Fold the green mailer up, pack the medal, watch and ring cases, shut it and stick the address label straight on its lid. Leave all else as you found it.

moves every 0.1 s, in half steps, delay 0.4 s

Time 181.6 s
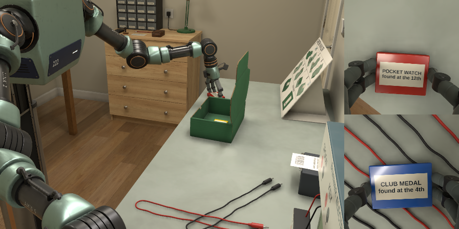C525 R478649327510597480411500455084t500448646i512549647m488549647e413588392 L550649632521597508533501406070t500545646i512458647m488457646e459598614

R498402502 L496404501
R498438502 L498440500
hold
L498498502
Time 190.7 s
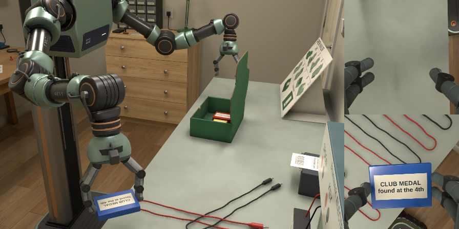C525 R468623399508597479407500463084t500448646i512549647m488549647e406580463 L562625635496597477410506544081t500550645i512452647m488452646e489594656

hold
hold
hold
hold
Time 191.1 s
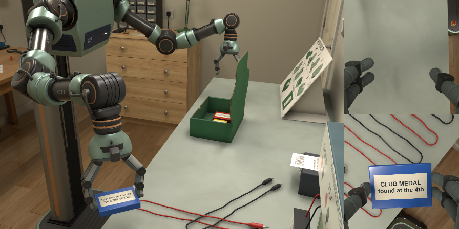C525 R468624400508597479407500464084t500448646i512549647m488549647e406580467 L563625636496597478410506544081t500550645i512452647m488452646e490594659

hold
hold
hold
R522500550503476505500
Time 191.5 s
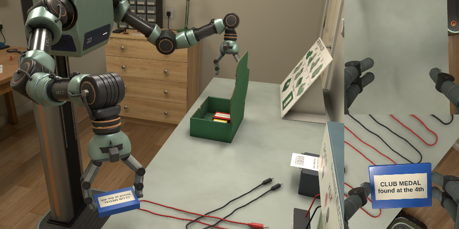C525 R468623400508597479407500464084t500448646i512549647m488549647e406580467 L562625637496597478410506544081t500550645i512452647m488452646e490594659

R548502599507450508500
R558500617508440508500
R557496615508442508500
R557492615507442508500
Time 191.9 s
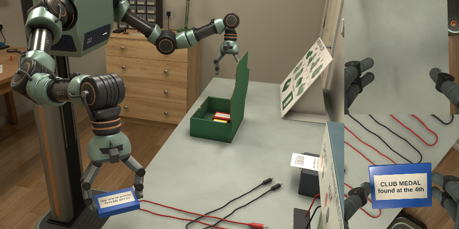C525 R470624404508598481410499457084t500448646i512549647m488549647e407581468 L562625636496597478410506544081t500550645i512452647m488452646e490594659

R555490613507442506500
R555490614507442504500
R554492616506444501500
R552494616503444497500
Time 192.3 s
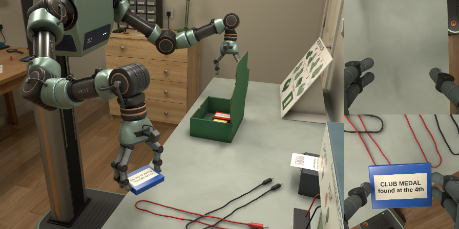C525 R482624426509599489433498426084t500448646i512549647m488549647e410587471 L563625637496597478410506544081t500550645i512452647m488452646e490594659

R550496616502444492500
R548498617501442488500
R546498615499444485500
R546500615497446485500
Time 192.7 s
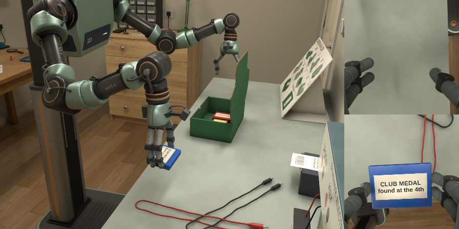C525 R496623453511599497475500403084t500448646i512549647m488549647e422597482 L563625636496597478410506544081t500550645i512452647m488452646e490594659

R547502619497446485500
R546502617497446487500
R546502619495444487500
R546502619494444490500
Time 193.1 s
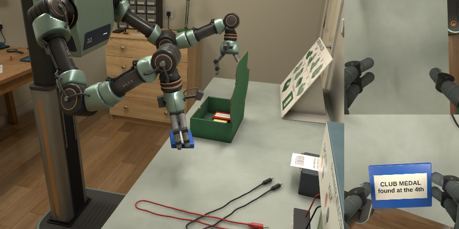C525 R508623479520598503519499402084t500448646i512549647m488549647e429605496 L562625636496597478410506544081t500550645i512452647m488452646e490594659

R546506617495444495500
R550504616498442502500
R553504614497440505500
R557500615498440508500
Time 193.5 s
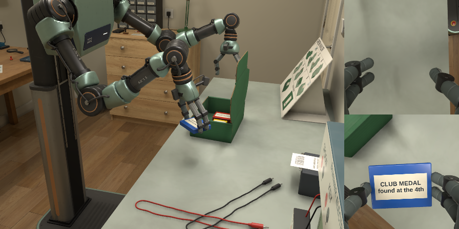C525 R519624504526596509556492417084t500448646i512549647m488549647e438611516 L563625637496597478410506544081t500550645i512452647m488452646e490594659

R551496603500444508500
R530494566501464506500
R506496520502488502500
hold
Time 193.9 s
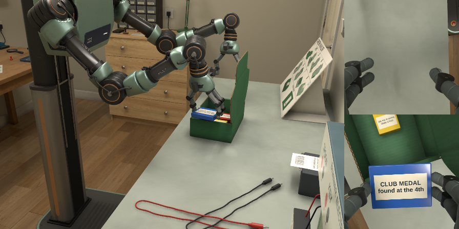C525 R530625526519597516583493445084t500448646i512549647m488549647e448607531 L563625637496597478410506544081t500550645i512452647m488452646e490594659

hold
hold
hold
R500498498
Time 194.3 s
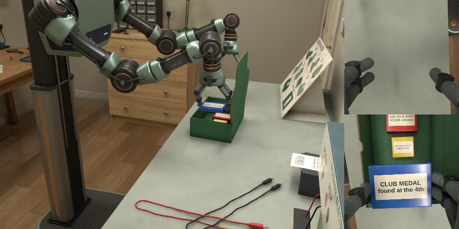C525 R536625538511597520594497465084t500448646i512549647m488549647e457599540 L563625637496597478410506544081t500550645i512452647m488452646e490595659

hold
R498498498
hold
hold
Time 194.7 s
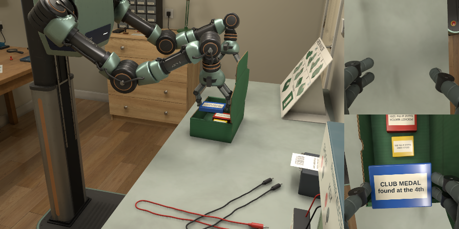C525 R536625538511597520593497465084t500448646i512549647m488549647e457599539 L563625637496597478410506544081t500550645i512452647m488452646e490595659

R503528497
R510560494
R505572495
R500570498
R496560499
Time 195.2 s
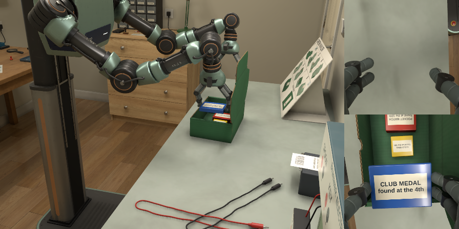C525 R536625537511597520593497464084t500448646i512549647m488549647e457599539 L563625637496597478410506544081t500550645i512452647m488452646e490595659

R496554499
R496542499
R498526500
R498512500
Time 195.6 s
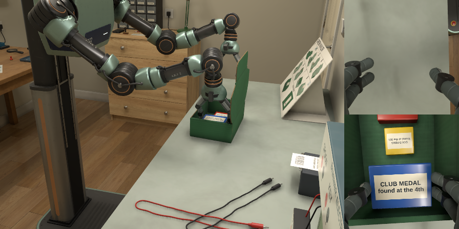C525 R538641537511597520593497465084t500448646i512549647m488549647e454602538 L563625637496597478410506544081t500550645i512452647m488452646e490595659

hold
hold
hold
Rt500510500i500492500m500491500
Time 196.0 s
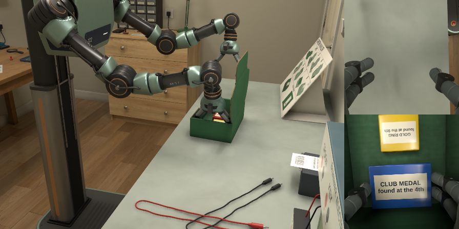C525 R537650537511597520593497464084t500448646i512549647m488549647e453603538 L563625637496597478410506544081t500550645i512452647m488452646e490595659

Rt500504500i500497500m500497500
Rt500499500i500501500m500501500
Rt500498500i500502500m500502500
R496500501498500498500t500497500i500503500m500503500
Rt500497500i500504500m500504500
Rt500497500
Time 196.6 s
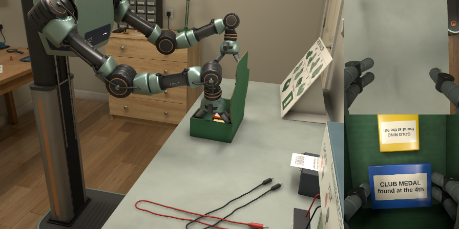C525 R538650537511597520593497464085t500447646i512550647m488549647e453603538 L563625637496597478410506544081t500550645i512452647m488452646e490594659

Rt500497500i500501500
R498494498
R498478498t500498500
R498456500t500499500i500501500
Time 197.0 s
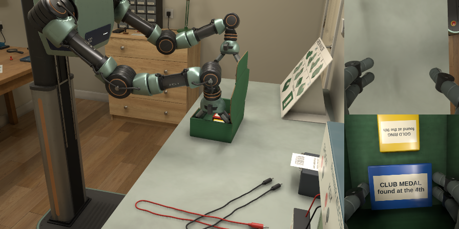C525 R537650537512597520593496464092t500444646i512553647m488553647e452604539 L563625637496597478410506544081t500550645i512452647m488452646e490595659

R498432500t500501500
R496416499m500501500
R491408502t500502500
R485416505
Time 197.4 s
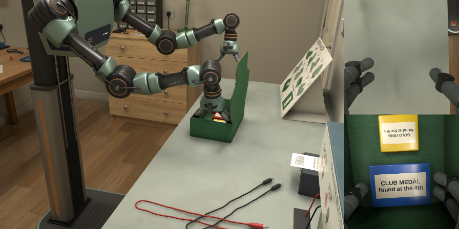C525 R537646537512597520593496464096t500442646i512554647m488554647e453603539 L563625637496597478410506544081t500550645i512452647m488452646e490595659

R489446504
R494480501
hold
hold
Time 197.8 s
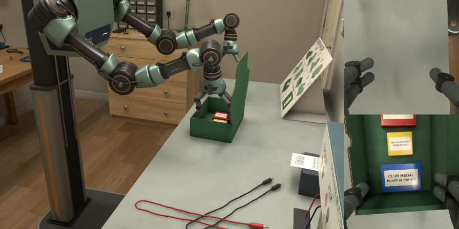C525 R536629537512597519593496464095t500443646i512555647m488555647e455600539 L563625637496597478410506544081t500550645i512452647m488452646e490595659

R477478493520496484500t500504500i500497500m500496500 L509480467486496497500t500496500i500504500m500505500
R456456488537494469500t500512500i500489500m500488500 L522464437473492492500t500488500i500512500m500512500
R452442477547492473500 L523458425471490492500m500512500
R459436471552488487500t500508500i500489500m500488500 L522460427473490494500t500491500i500512500m500512500
